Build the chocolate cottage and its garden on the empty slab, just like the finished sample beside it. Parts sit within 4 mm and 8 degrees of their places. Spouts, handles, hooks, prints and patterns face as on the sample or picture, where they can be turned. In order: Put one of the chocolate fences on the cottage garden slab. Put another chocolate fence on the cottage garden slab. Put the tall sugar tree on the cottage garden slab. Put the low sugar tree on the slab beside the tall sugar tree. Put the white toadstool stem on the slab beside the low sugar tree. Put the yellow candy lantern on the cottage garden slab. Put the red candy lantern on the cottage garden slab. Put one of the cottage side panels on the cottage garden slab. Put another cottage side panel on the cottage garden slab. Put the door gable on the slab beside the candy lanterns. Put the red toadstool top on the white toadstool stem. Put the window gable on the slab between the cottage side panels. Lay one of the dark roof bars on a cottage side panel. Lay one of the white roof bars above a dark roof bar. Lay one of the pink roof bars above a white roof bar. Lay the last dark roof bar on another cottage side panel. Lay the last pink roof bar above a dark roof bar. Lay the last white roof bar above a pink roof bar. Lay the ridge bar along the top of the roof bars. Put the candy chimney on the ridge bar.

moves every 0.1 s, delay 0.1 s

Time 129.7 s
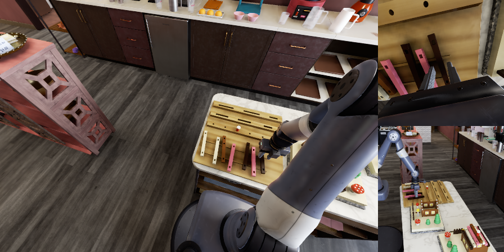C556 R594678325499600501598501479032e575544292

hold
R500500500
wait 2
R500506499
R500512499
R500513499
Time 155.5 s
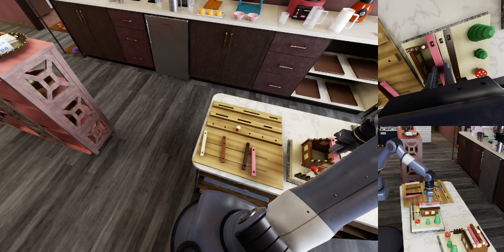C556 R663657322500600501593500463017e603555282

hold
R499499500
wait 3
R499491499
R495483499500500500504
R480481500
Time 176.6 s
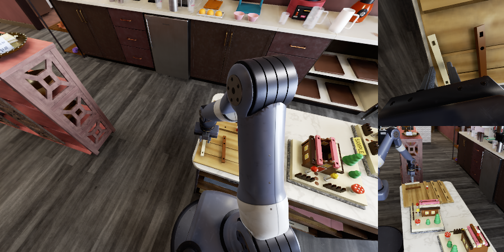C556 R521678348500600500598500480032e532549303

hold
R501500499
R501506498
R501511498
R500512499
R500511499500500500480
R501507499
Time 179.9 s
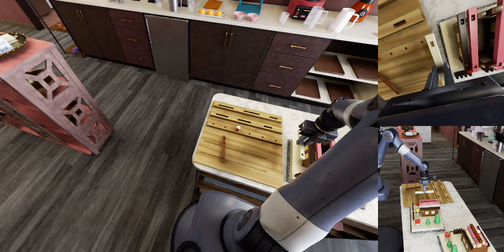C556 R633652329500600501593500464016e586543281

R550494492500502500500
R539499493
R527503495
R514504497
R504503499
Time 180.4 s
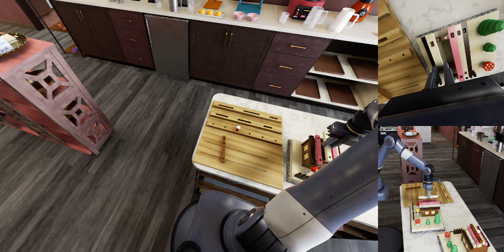C556 R654651326499600501593501463016e596550282

hold
R499500499
hold
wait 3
R498499500
hold
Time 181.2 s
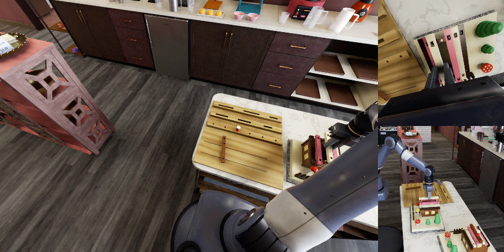C556 R654651325500600501593501463016e596550282

hold
R499500499
hold
hold
R501502499
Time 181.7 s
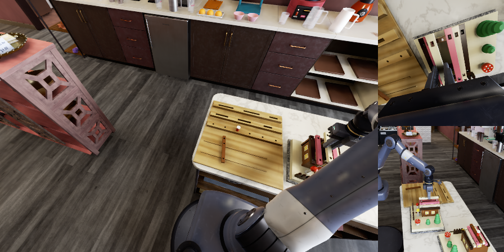C556 R654652326500600500593501463016e596550282

R502505499
R501506499
R500506499
R499507499
R500507499
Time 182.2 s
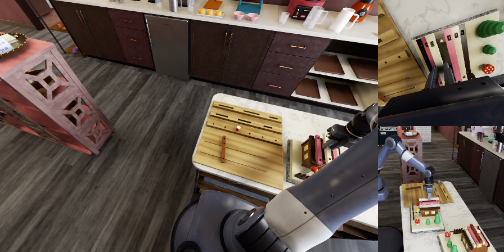C556 R655655325500600501593501463016e597551282

R500506500
R500505500
hold
hold
R499500499500500500510
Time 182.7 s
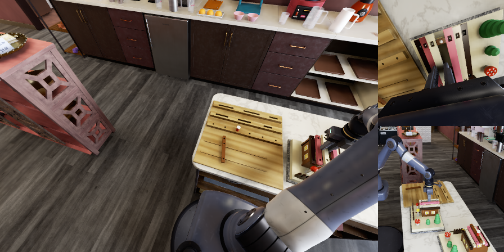C556 R655657326500600501593501463016e598552283

hold
hold
hold
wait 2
R500492499
R497484500500500499506
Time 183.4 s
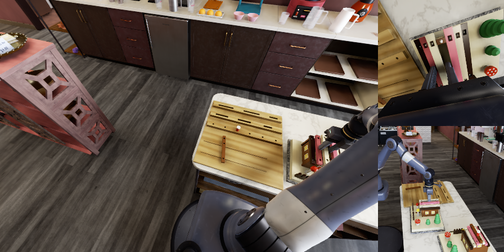C556 R655656325499600500593501463026e598552283

R484482501
R468486503500499500500
R454494505500498500500
R447503506500497500500
R445508506500497501500
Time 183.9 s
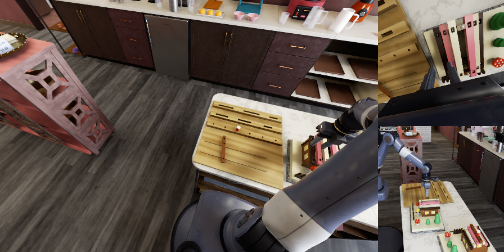C556 R637652328501600500594500465032e586543281

R444510507500496501500
R445511506501496500500
R444512506501497500500
R445511506500497500500
R446511507500496501500
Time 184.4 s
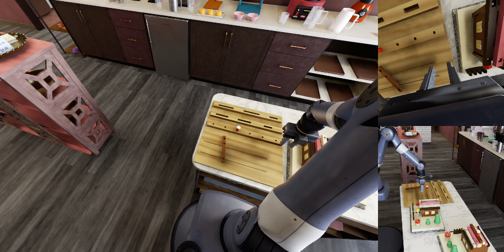C556 R606658332501600501596499471032e573539283

R446511506500496501500
R446511506500497501500
R445511506500497500500
R447511506500496500500
R447512506500496501500
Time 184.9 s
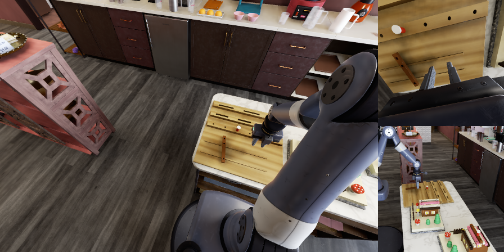C556 R577665335501600500597499477032e561538288

R446513506500497501500
R448515507501497501500
R452518506501497501500
R461520504
R473520503500499501500
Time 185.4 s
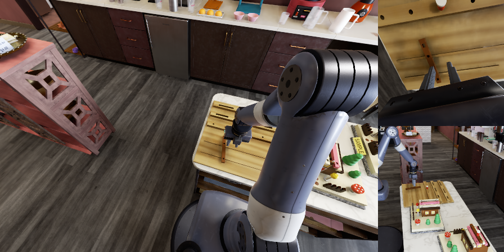C556 R550674339500600500598500482032e549542296

R486515502
R495509501
hold
hold
hold
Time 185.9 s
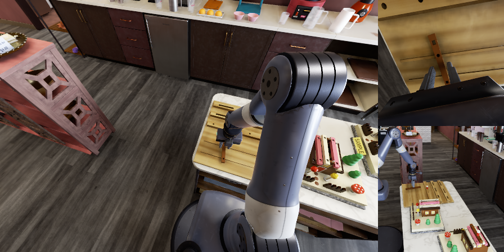C556 R546678339500600500599500483032e547545300

hold
hold
R502500499
hold
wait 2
R500505499
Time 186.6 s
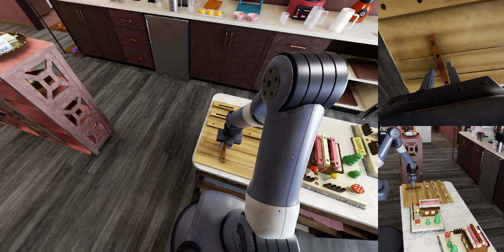C556 R547679339500600500599501483032e547545300

R500511499
R500513499
R501511499500500500480
R501506499
R500502499
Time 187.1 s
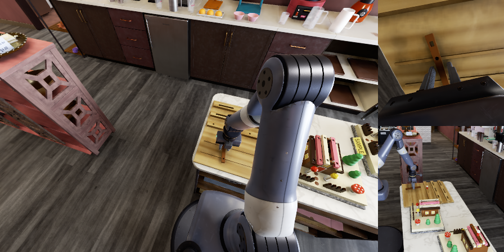C556 R547684339500600500599500483023e547548305

hold
hold
R501500500
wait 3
R503493499
R508485498
R522479496500501500500
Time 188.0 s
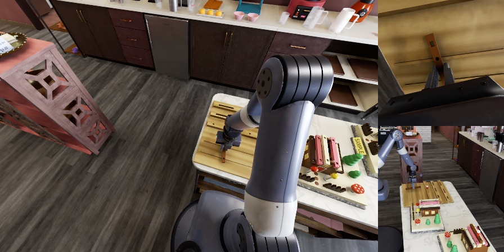C556 R548682339500600500599500483016e548546302

R536477494
R546477492500502500500
R551479492500503499500
R553482492500504499500
R554483492500504500500
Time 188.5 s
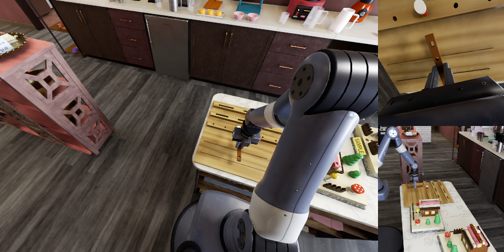C556 R569671336500600501598501479016e560540292

R554483492500503500500
R553483493500503499500
R554483492500503499500
R554484492499503499500
R553484492499503499500
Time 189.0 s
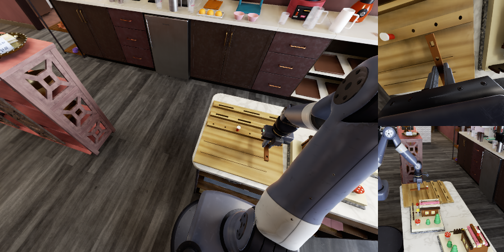C556 R598662332499600501596501473016e572539284

R554484492500504500500
R554484493500504500500
R553484493500503499500
R553484492500503499500
R554484492500503499500
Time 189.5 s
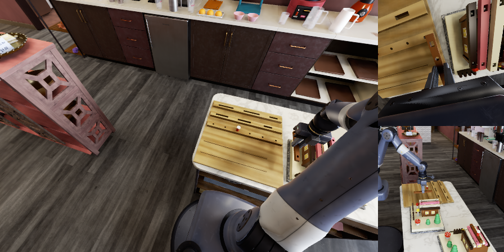C556 R628653328500600501595501467016e583542280

R553486493500503500500
R551488493500503500500
R546493493500503499500
R537498494
R522502496
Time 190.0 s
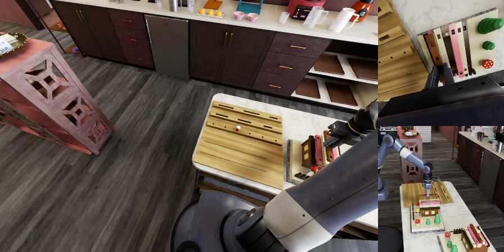C556 R655647324500600501593501462016e596549280

R510504498
R502503500500500500500
R500501500
hold
hold
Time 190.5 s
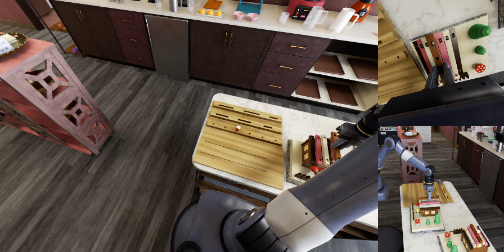C556 R659649324500600501593500462016e598551281

R499499499
hold
R499499499
R498499499
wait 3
R500502500
R500505500
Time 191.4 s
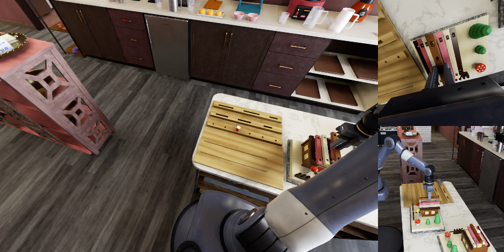C556 R659649324500600501593500462016e598551281

R499507499
R499507499
R500506499
R500505500
R499504499
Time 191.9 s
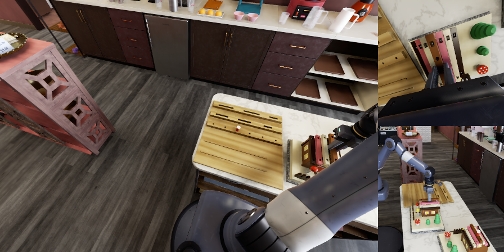C556 R659653324500600501593500462016e599552281

R499503499
hold
hold
hold
R499500500500500500510
hold
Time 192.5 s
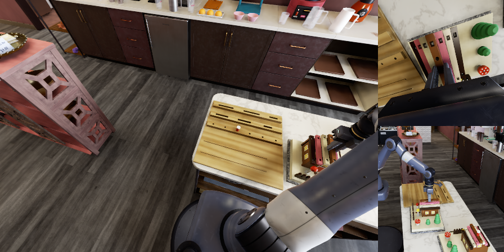C556 R659654324500600501593500462016e599552282

hold
hold
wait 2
R500492499
R498484500500500500512
R485481506
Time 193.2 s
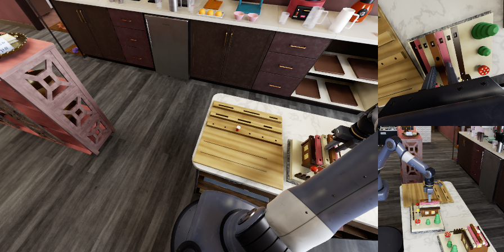C556 R659652324500600501593500462026e598551281

R470485514
R458495519
R452503522
R450508524
R450510524
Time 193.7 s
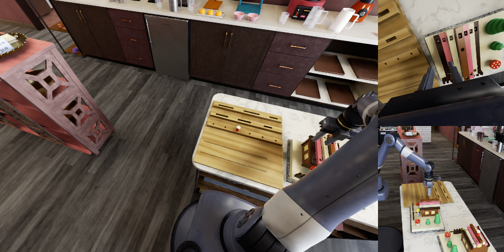C556 R640649333500600500593500462038e587545284

R450511524
R450511523
R451510523
R451510523
R450511523
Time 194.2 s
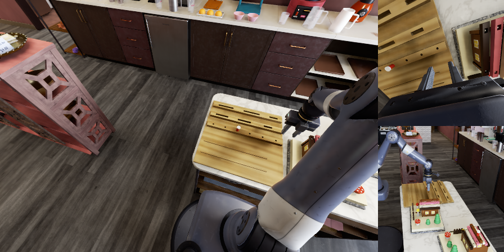C556 R612655346500600500593500462038e575544291

R451511523
R452511523
R451512523
R452513522
R454515522501499500500
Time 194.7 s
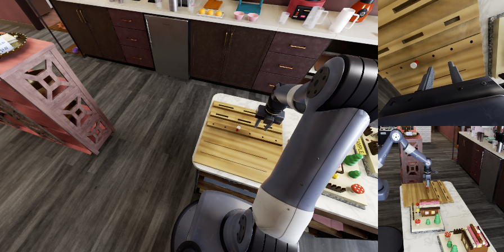C556 R586662359500600500593500462038e564547301

R461516518
R471515513
R483512508
R493508503
R499503500
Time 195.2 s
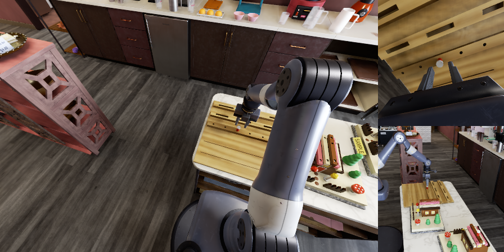C556 R569670367500600500593500463038e558552308

hold
hold
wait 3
R501499499
hold
hold
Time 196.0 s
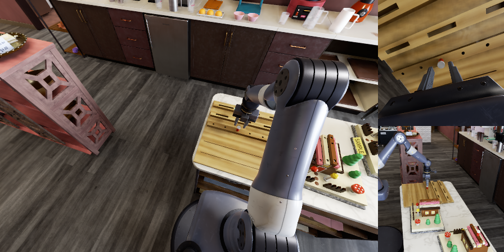C556 R569670367500600501593500463038e559552308

hold
R501506499
R501513499
R501517499
R500515499500500501478
R500510499
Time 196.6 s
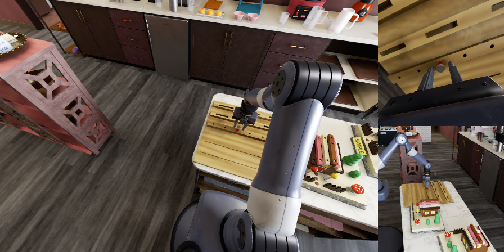C556 R570677367499600500593501463032e560556311

R500504499
hold
hold
R500493498
R502485498
R512476495
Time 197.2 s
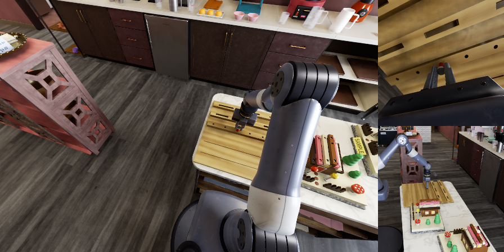C556 R570676367499600500593501463019e560555310

R524470490
R536471484
R544476481
R548480479
R549482479
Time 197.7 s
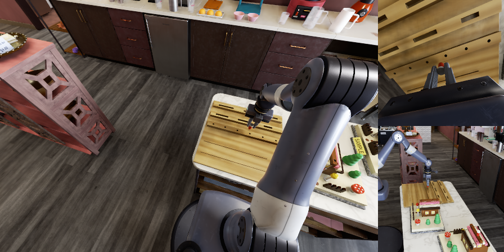C556 R587662360499600501593502463019e568547299

R550482479
R550483479
R550483479
R550483480
R550482479
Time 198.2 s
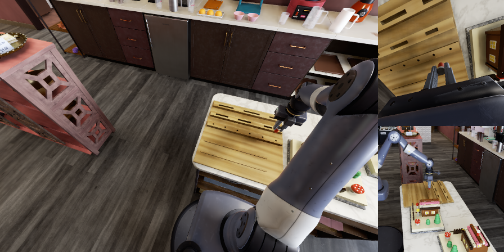C556 R614653349499600501593502463019e578545291

R550483479
R550483479500500499500
R549484480
R550484479
R549486479
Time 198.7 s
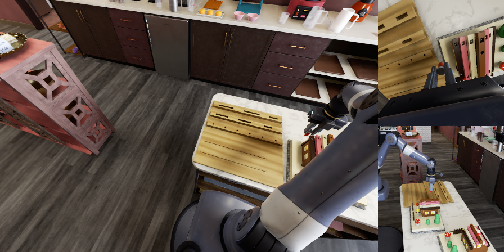C556 R641644338499600501593501463019e589547285

R545491481
R539495484
R525501489
R512504494
R504503498
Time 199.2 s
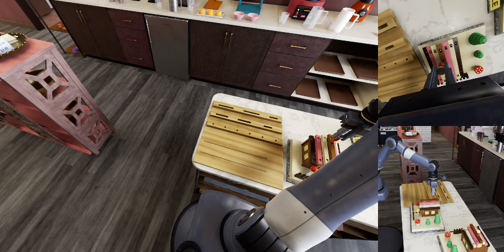C556 R661641330499600501593501463019e598552283

R501501499
hold
hold
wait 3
R498499500
hold
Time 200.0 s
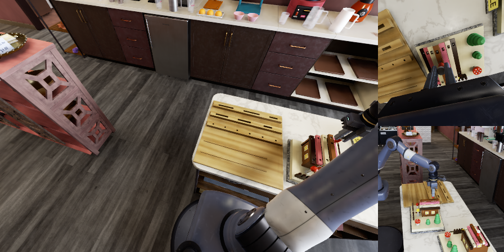C556 R662642330500600501593501463019e598552283

hold
hold
R499502499
R499505499
R499507500
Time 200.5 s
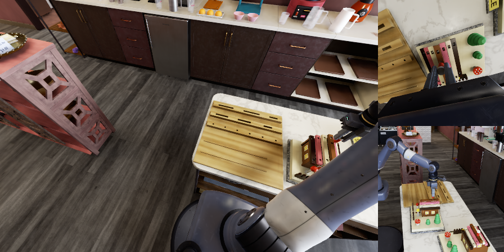C556 R661643330500600501593501463019e599553283

R499507500
R499506499
R500506499
R500505499
R500504499
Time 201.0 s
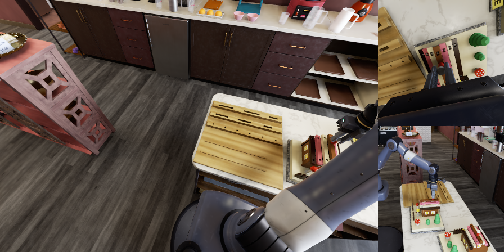C556 R661647330500600501593501463019e600554284

hold
R499500499
hold
hold
R499500500499500500512
hold
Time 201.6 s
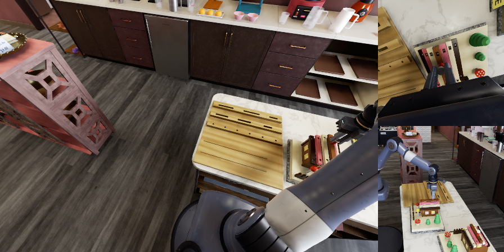C556 R661647330500600500593500463023e600554284

R500500499500500500500
R500499499
hold
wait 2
R499491499500500500540
R499482498500500500540
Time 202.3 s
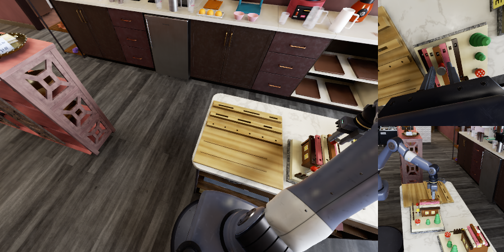C556 R661647330500600500593500463031e599554284

R494470495500500500540
R488462490500500500540
R481467484500500500540
R477479481500500500540
R482490485500500500538
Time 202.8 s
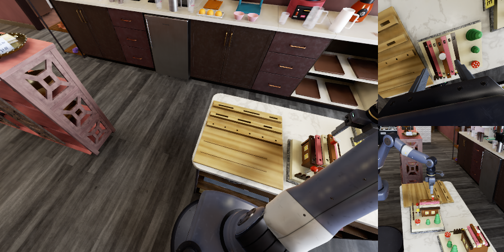C556 R655632325500600500593500463076e590544277

R491495492
hold
hold
hold
hold
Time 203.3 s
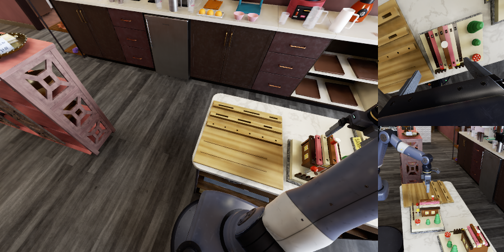C556 R652630322500600500593500463110e588542275

hold
hold
hold
hold
hold
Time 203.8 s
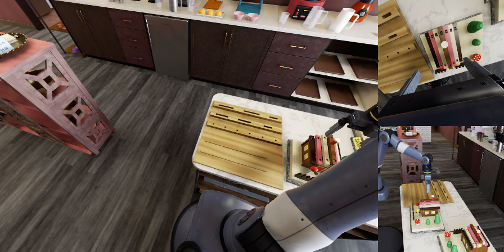C556 R652630322500600500593500463110e588542275

hold
hold
